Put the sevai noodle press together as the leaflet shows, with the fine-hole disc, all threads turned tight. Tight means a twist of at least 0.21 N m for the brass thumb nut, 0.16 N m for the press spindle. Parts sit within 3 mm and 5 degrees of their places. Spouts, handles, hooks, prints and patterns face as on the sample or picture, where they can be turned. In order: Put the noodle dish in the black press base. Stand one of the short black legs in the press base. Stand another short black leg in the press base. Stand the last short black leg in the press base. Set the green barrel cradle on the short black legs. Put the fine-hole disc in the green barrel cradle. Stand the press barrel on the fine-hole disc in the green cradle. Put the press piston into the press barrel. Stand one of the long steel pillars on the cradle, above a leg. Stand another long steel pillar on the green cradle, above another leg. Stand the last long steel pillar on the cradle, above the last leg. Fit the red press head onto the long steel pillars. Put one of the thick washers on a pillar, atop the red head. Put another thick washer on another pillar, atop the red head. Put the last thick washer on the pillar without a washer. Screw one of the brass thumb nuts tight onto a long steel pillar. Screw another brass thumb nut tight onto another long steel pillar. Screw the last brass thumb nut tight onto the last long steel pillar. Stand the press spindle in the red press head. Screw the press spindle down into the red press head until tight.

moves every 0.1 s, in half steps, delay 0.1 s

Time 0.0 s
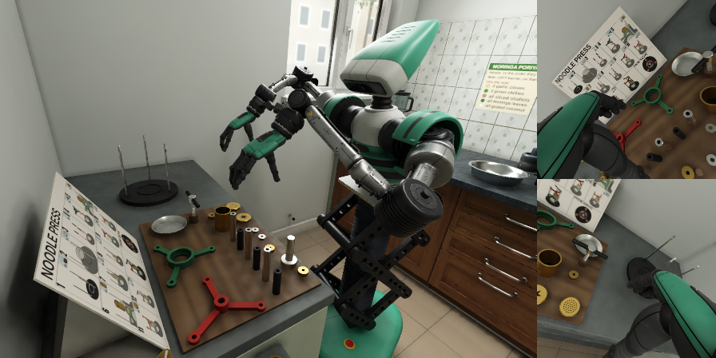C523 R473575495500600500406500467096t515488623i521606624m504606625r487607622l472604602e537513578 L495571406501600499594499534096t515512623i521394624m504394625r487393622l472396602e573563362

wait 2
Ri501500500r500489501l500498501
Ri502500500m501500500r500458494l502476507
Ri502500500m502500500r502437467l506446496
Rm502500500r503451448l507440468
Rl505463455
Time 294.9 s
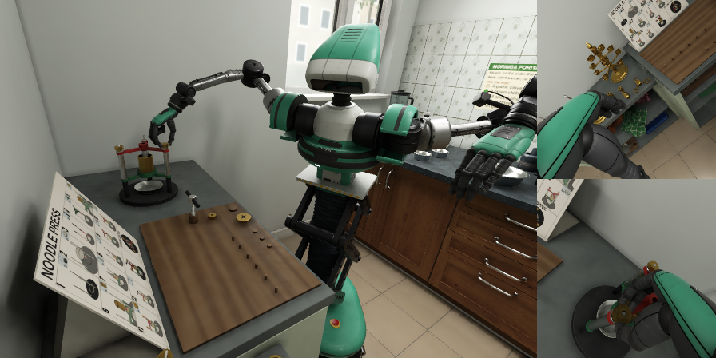C523 R400576500500600501413500450021t514529624i524566625m506564624r490541557l478541552e481511570 L612555375501600500590499543096t515512623i521394624m504394625r487393622l472396602e681532447

Rt499500500i499500500m499500500r500499501l500500501e504470474
R501498497498484501500t500499500i500501500m500501500e492532527
R501500497500442500500t501499500i500502500m500501500
R500500500500414500500t501498500i500502500m501502500
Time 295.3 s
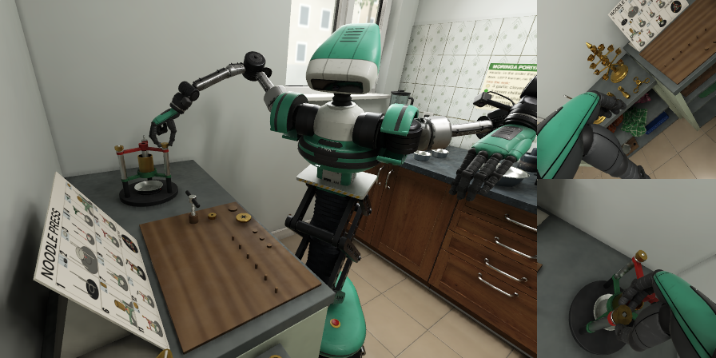C523 R400576500499600500408499462024t513527624i524567625m506566625r491540558l478542553e482503565 L612556375501600500590499543096t515512623i521394624m504394625r487393622l472396602e681532447

R500500500500406500500i500503500m500502500
R499500498501402502500i500502500
R499500498501396502500i501500500
R498500501501392502500i500499500
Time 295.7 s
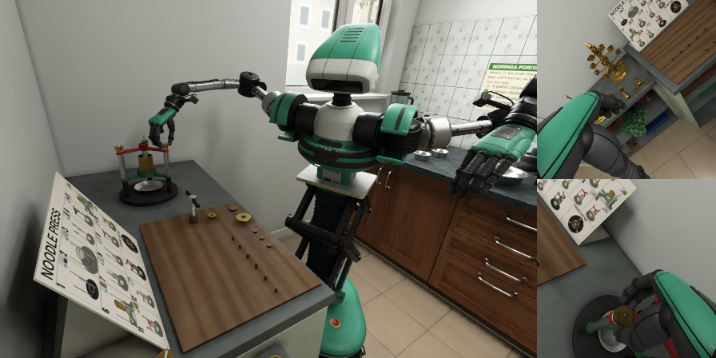C523 R400577500500600500457500410029t513525624i524570625m506568625r491540558l478542553e474527574 L612556375501600500590499543096t515512623i521394624m504394625r487393622l472396602e681532447

R498500501501390502500
R498500501501390502500t502503500i500497500m501498500r500500508l501498507
R498500501502390499500t502501500i500496500m501497500
R498502501502400499500t501500500i500496500m500497501
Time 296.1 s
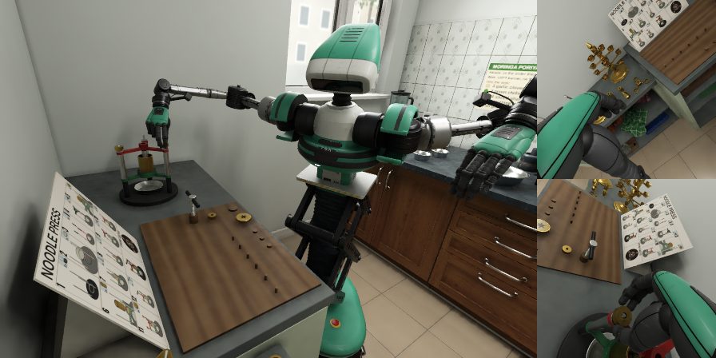C523 R400576500500600499530500405027t515525624i524567625m506566625r491540564l479540558e460541562 L612555375501600500590499543096t515512623i521394624m504394625r487393622l472396602e681532447

R498502501502438499500t500507499i499499500m500499500r499501501l500500501
Rt501516496i499495498m500496498r500500498l500500498
Rt502523493i499492497m500493496r500500497
R503500501503502501500t501519494r500500497l501500497
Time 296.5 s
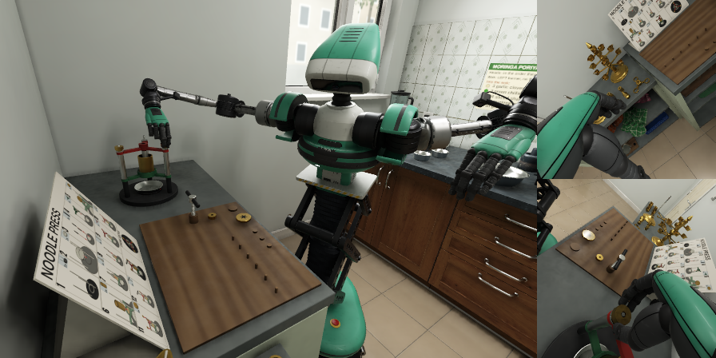C523 R400577499500600500555500417022t515529624i524566625m506564624r490540564l479540558e454546554 L612556375501600500590499543096t515512623i521394624m504394625r487393622l472396602e681532447

Ri499490498m500493498r500500497
Rr500500497l501500498
Rt502517495r500500497l500500498
R501500502500526500500t502516495i499492497m499495498r500500497l500500498
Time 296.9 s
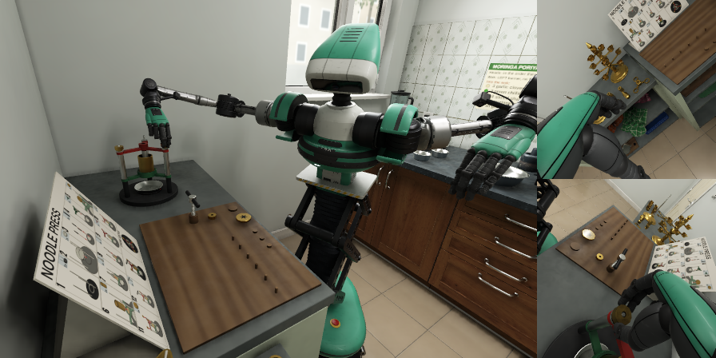C523 R400577499500600500555500416022t515528624i524565625m507564624r490540560l479540555e454546554 L612556375501600500590499543096t515512623i521394624m504394625r487393622l472396602e681532447

R501500502500564500500t501515496i499493498m499496498l500500498
R503500503502596499500t501513497i499494498m500498499r500501498l500501498
R505500502500608500500t503512497l500501498
R503500501500610500500t504511497r499501498
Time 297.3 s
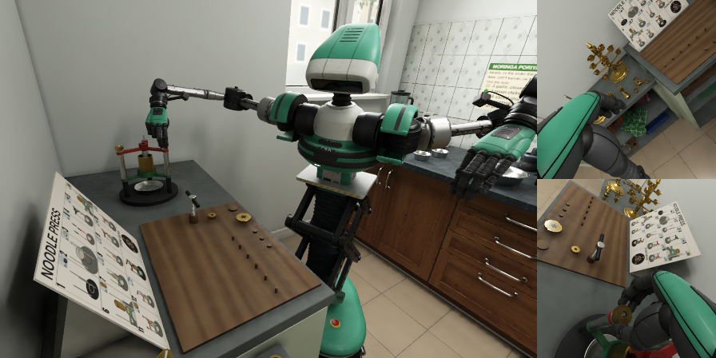C523 R400577500500600501503501400021t513529624i524565625m506564624r491541558l479541552e465535568 L612555375501600500590499543096t515512623i521394624m504394625r487393622l472396602e681532447

R502500499500610500500t505511498i499495499r499501499l500501499
R504500498500606500500t506511498l500501499
R504500498499602503500r500502499
R504500498499598503500t505510497
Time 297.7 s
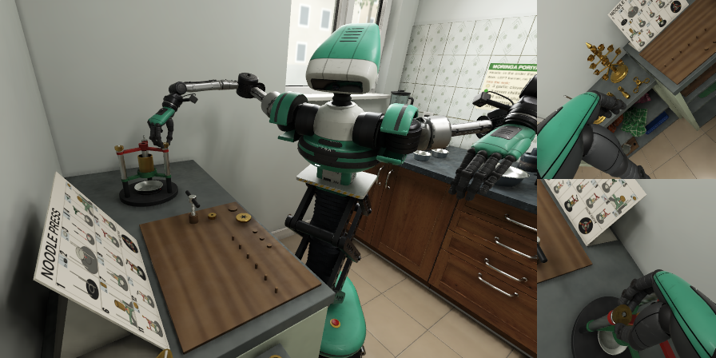C523 R400576500500600501436501423021t514529624i524566625m506565624r490542557l478542551e477520573 L612556375501600500590499543096t515512623i521394624m504394625r487393622l472396602e681532447

R503500497498594501500t505509497
R503500497500588500500t504507499i499495499m500498500
R502500495500558500500t501503500i499498500m500499500e510442452
R502500495501520502500t500499500i500501500m500501500e498492490
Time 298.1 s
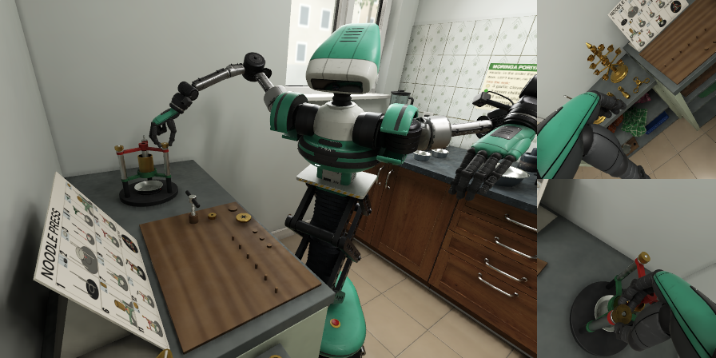C523 R400576500499600500405499469022t514528624i524566625m506565625r490543556l478542551e482502563 L612556375501600500590499543096t515512623i521394624m504394625r487393622l472396602e681532447

R501500497500470500500t500499500e491550539
R500500500500432500500t501498500i500502500m500502500
R500500500500410500500t500498500i500502500
R500500500500404500500t500497500i500503500m500502500
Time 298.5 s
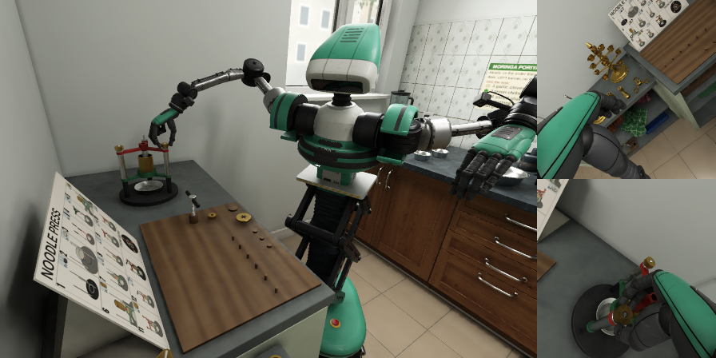C523 R400576500500600500421500438027t514526624i524569625m506568625r490543556l478542551e480515572 L612555375501600500590499543096t515512623i521394624m504394625r487393622l472396602e681532447

R499500498501400502500t500498500i500501500m500502499
R497500499501396502500t500498500m500501500r500499501l500500501
R498500501501392502500t501499500r500498504l500499504
R498500501500390500500t501499500m500501501r500499503l500499503
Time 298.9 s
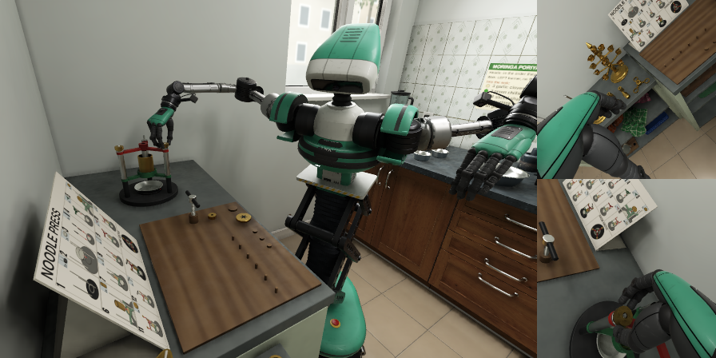C523 R400577500500600500480500402031t514524624i524570625m506569625r490541558l478541552e470533572 L612556375501600500590499543096t515512623i521394624m504394625r487393622l472396602e681532447

R498500501500390500500t501505500i500495500m500497501r500499508l501498507
R498500501503390501500m500496500r500499507
R498502501503410501500t501500500i500498500m500498500
R500502500502450499500t501504499i499499499m500499499r500500501
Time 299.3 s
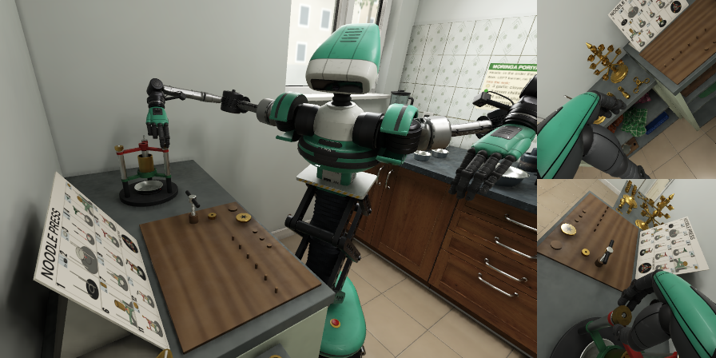C523 R400577499500600500549500413026t515526625i524566626m506566625r490540566l479539559e456545557 L612556375501600500590499543096t515512623i521394624m504394625r487393622l472396602e681532447

R501500502502504499500t501512497i499496498m500497498r500500497l500500498
R502498504503556501500t501518495i499492498m500493497
R502498504503592501500t501520494i499491498m500493498r500500497l501500497
R503498501500606500500t503519494i498491497m500494498r500500497
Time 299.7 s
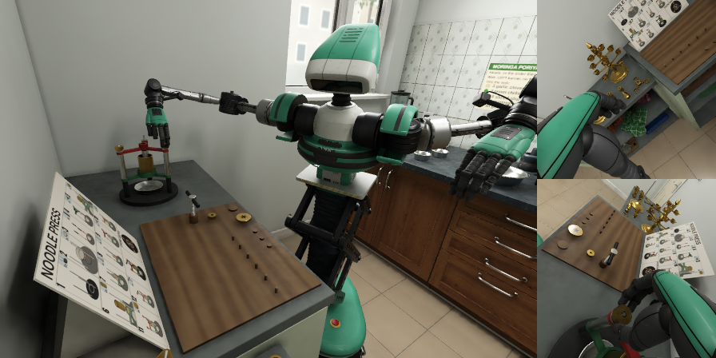C523 R400577500500600501525501403021t513529624i524565625m506564624r490540563l479539557e461540563 L611555375501600500590499543096t515512623i521394624m504394625r487393622l472396602e681532447

R503498501498610501500i498489497m500492498r500500497l501501498
R502500499498612501500t505517495m500493498r500500497l500500498
R502500499500610500500t506516496i499491498r500500497l500500498
R504498498500604500500t506515496m499495498l500500498
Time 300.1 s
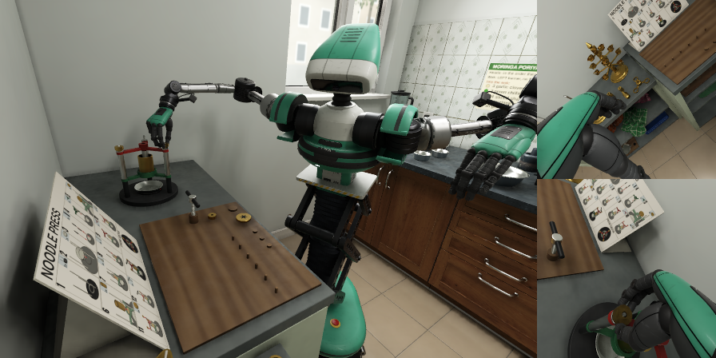C523 R400577500500600501453501412021t513529624i524565625m506564624r490540559l479540554e474526573 L612556375501600500590499543096t515512623i521394624m504394625r487393622l472396602e681532447

R504500498501592502500t506513497i499492498r500501498l500501498
R503500497499570503500t505511497i499494498m500496498l500501498
R503498497499550503500t505510498m500497499
R503498497500540500500t505510498r499501499l500501499
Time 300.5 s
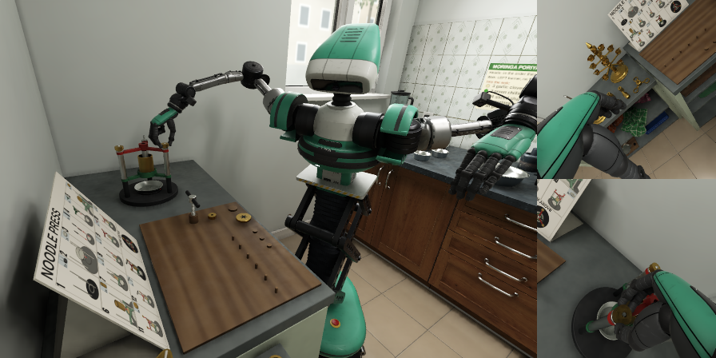C523 R400576500499600500416499446022t514528624i524565625m506564624r490541557l479541552e481510570 L612556375501600500590499543096t515512623i521394624m504394625r487393622l472396602e681532447

R503500497500536500500t505509498
R503500497500536500500r500501499l500501499
R502498495501532502500t503506498i499495499m500498499e499476478
R502498495501520502500t501502500i500499500m500499500
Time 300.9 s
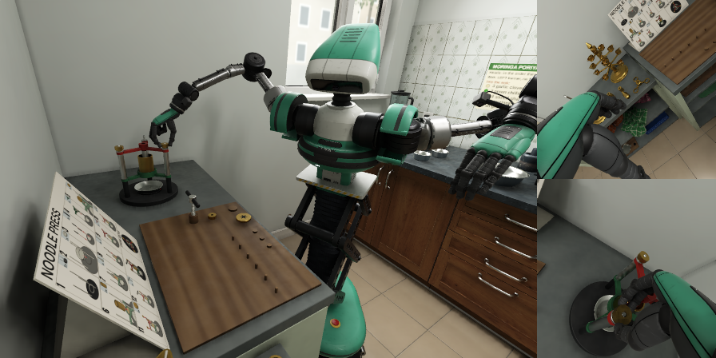C523 R400576500499600500405499468022t514528624i524566625m506564624r490542556l478542551e482503564 L612556375501600500590499543096t515512623i521394624m504394625r487393622l472396602e681532447

R503498497500498500500t500499500i500501500m500501500r500499501l500499501
R502500499500462500500i500502500m500501500
R500500500500428500500t501498500i500502500m500502500
R499500498500410500500t500497500i500502500m500502500
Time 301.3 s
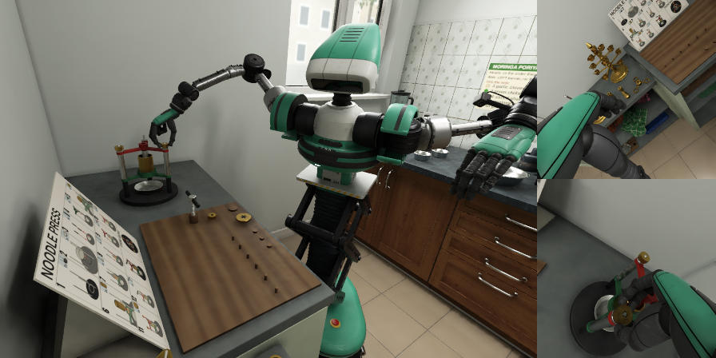C523 R400576500499600500414500450026t514527624i524568625m505567625r490541557l478541552e481510570 L612556375501600500590499543096t515512623i521394624m504394625r487393622l472396602e681532447

R500500500500406500500i500502500m500502500
R498500501501402502500i500501500
R498500501501394502500t500499500r500500503l501500502
R499500498501390502500t501499500m501501500r500499504l501498503
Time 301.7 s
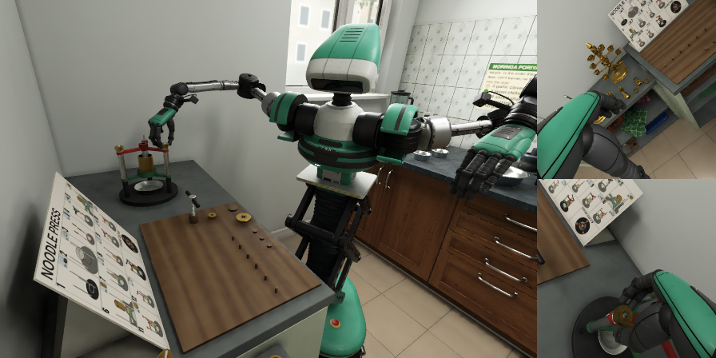C523 R400577500500600500464500407030t514524624i524570625m506569625r490541558l478541552e473529573 L612556375501600500590499543096t515512623i521394624m504394625r487393622l472396602e681532447

R499500498500390500500r500498504l501499505
R498500501503390501500t501505500i499495500m501496501r500500506l500499506
R498500501503390501500t500505500m500496501
R498502501502414499500t500499500m500496500
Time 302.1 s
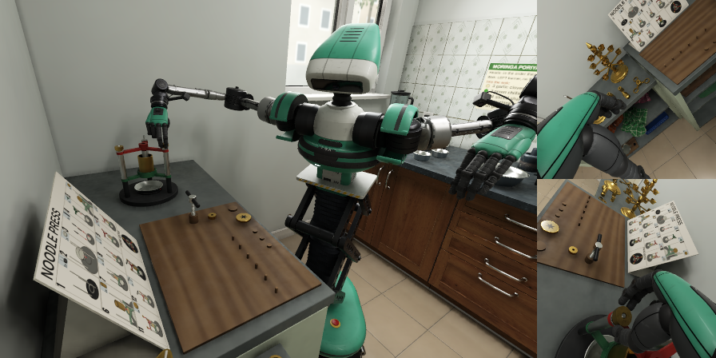C523 R400577499499600500538500407025t515526624i524566625m507566626r490540565l478539559e458542560 L612555375501600500590499543096t515512623i521394624m504394625r487393622l472396602e681532447

R500502500502456499500t500505499i500499499m500499499
R499502503503510501500t501512497i500497499m500498498r500500497l501500497
R502500504503560501500t501515496i499495498m499497498
R502498504502594499500t501509498i499497499m500499499
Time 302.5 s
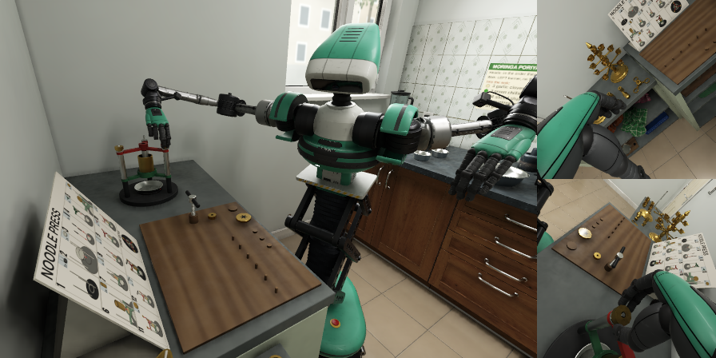C523 R400577499500600501540501408022t514528624i524566625m506564624r490540563l479539557e458543559 L611556375501600500590499543096t515512623i521394624m504394625r487393622l472396602e681532447

R503498503500608500500t503509498i499495499m500498499r500500497l501500497
R503498501498610501500t504511497i499493498m500496498
R504498500498612501500t504514496i499492498m500495498r500500497
R504498498498608501500t505515496i499492498r500500497l500500498
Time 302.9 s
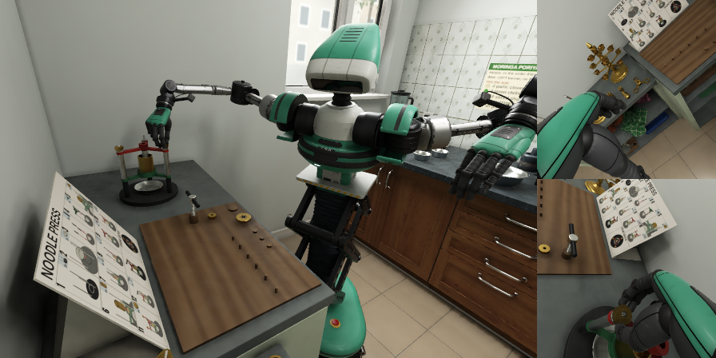C523 R400577500500600501468501405021t513529623i523566625m506564623r491540560l480539555e472529572 L612556375501600500590499543096t515512623i521394624m504394625r487393622l472396602e681532447

R504498498500602500500t505516495i499491497m500494498l500500498
R504498498500598500500t505517495i499489497m500493498r499501498l500501498
R503498497501594502500
R504498494499590503500t505514497i499491498
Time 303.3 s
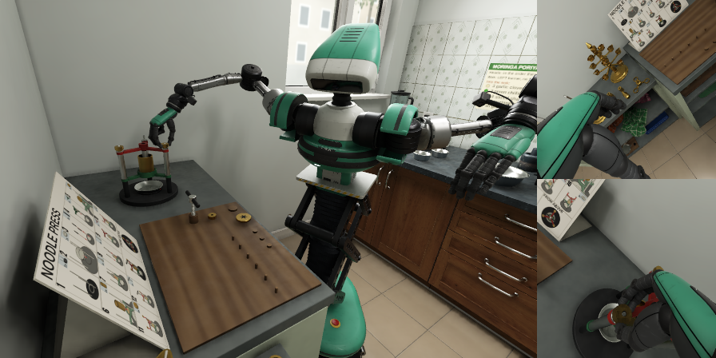C523 R400576500500600501416500446021t513529623i524565625m507564624r490540558l479540552e481510569 L612555375501600500590499543096t515512623i521394624m504394625r487393622l472396602e681532447

R504498494499562503500t502506499i499496499m500498499
R502498495499524503500t500500499i500501500m500501500r501499501l500499501e503486486
R501498497500476500500t501499500i500502500m500501500e493544534
R502498499500438500500t501499500i500502500m500502500
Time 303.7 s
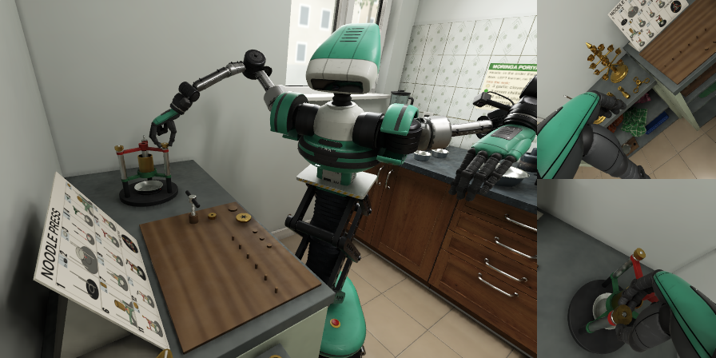C523 R400576500499600500406499465024t512527623i524567625m507566624r491540558l479539553e482505566 L612556375501600500590499543096t515512623i521394624m504394625r487393622l472396602e681532447

R502498499500414500500t501499500i500502500
R499500498500406500500
R499500498500402500500
R498500501501398502500
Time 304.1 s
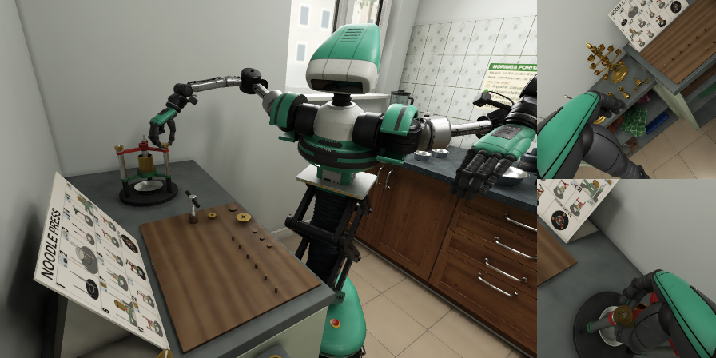C523 R400577500500600500443500418028t513526624i524569625m507567624r491540558l479539553e476524574 L612556375501600500590499543096t515512623i521394624m504394625r487393622l472396602e681532447

R498500501501392502500
R498502501503390501500
R498500501500390500500t502502501i500497500m500502501r499501508l500500507
R498500501500390500500t502498501i500496500
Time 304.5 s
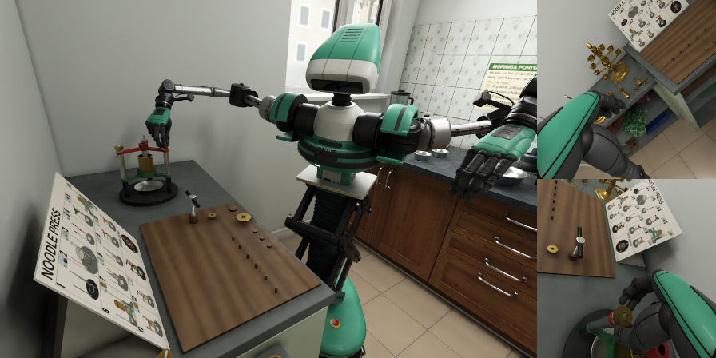C523 R400577500500600500514500401028t514525624i524568625m507568624r491539560l479539555e463538566 L612556375501600500590499543096t515512623i521394624m504394625r487393622l472396602e681532447

R498500501500402500500t501500500i499500500m500501501l500500505
R500502500503442501500t501512497i499497499m499494498r500501500l501500500
Rt502524493i498490497m499488496r500500497l501500497
Rt502529490i499487496m499487495
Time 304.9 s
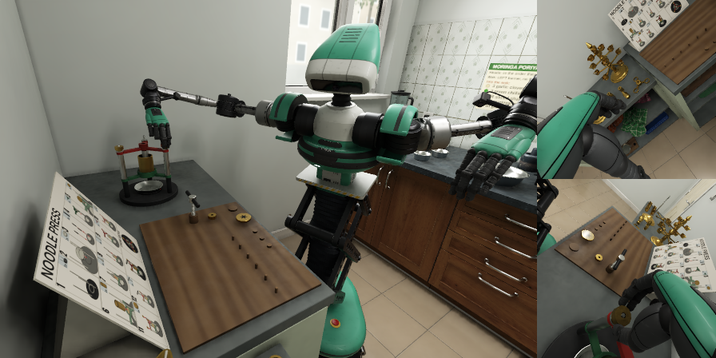C523 R400577499500600500555500417022t516528624i523566625m506564624r490541565l479539558e455546555 L611556375501600500590499543096t515512623i521394624m504394625r487393622l472396602e681532447

R501500502t502525492m500491497r500500497l501500497
Rt503523492r500500497
Rt503521493i498489497m500492498r500500497l500500498
R502500499502504499500t502518495i498491498m500494498r500500497l500500498
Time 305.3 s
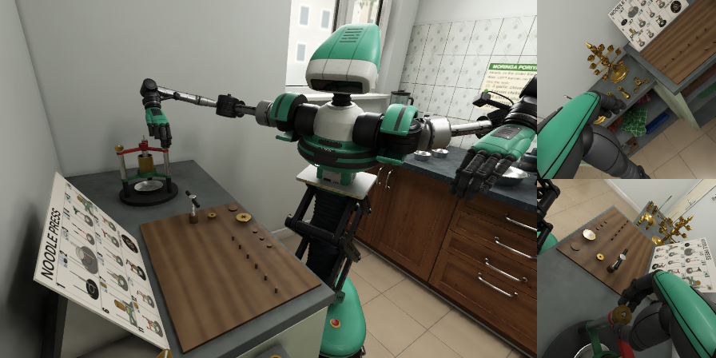C523 R400577499500600500555500417021t515529624i524565625m506564624r490540561l479539555e454546554 L612556375501600500590499543096t515512623i521394624m504394625r487393622l472396602e681532447

R503500501502530499500t502515495i498492498m500496498l500500498
R501500502502568499500t502513496i499494498r500501497l500501498
R503500501501598502500t503512497i499495499m500498500l500501498
R503500501501610502500
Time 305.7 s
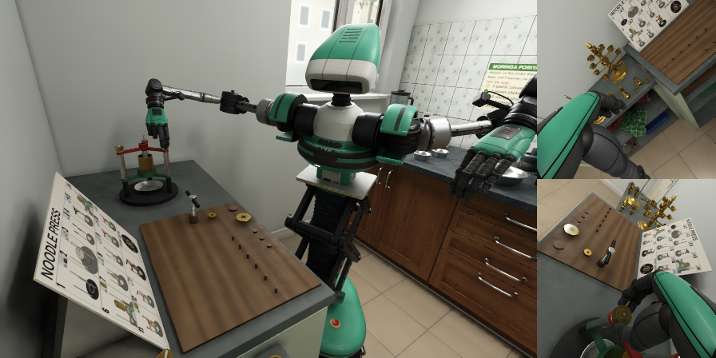C523 R400577500500600501521501402022t514528624i524565625m506564624r490541558l479540553e462539564 L612556375501600500590499543096t515512623i521394624m504394625r487393622l472396602e681532447

R503500501500612500500m500497499r499501499l500501499
R503502501500612500500i499494498r499501499l500501499
R502502499498608501500t504511497
R504500498498602501500
